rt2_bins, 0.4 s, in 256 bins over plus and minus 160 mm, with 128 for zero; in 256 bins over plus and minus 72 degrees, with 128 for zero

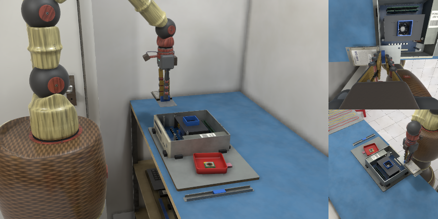R 470 205 180, 0 1 -100, 5 -100 -1, 12. Camera 184 -1145 686, 19 90 -39, 98 -20 1

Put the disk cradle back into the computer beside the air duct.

0 144 58 117 128 128 128 240
